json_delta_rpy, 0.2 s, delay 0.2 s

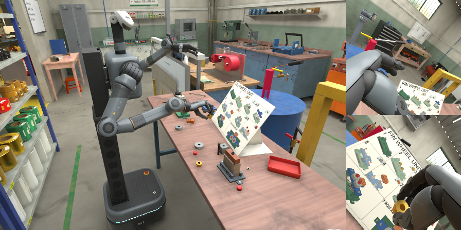R 436 -366 976, 60 -24 -77, 80 6 60, 20, tips 16 28 123, 25 64 125, 6 64 124, -14 43 56. L 512 43 1260, -9 -95 -28, -99 11 -6, 96, tips 17 13 122, 29 -106 123, 6 -107 125, -18 -107 121. Base. Camera -116 -1242 1485, 32 84 -44, 93 -37 -3

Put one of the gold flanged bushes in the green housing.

{"right": {"position": {"x": 5.4, "y": 45.0, "z": -4.0}, "rotation": {"roll": 1.8, "pitch": 1.6, "yaw": 4.8}, "grip": 0.05, "thumb": {"thumb_x": -0.8, "thumb_y": -0.9, "thumb_z": 0.3}}}
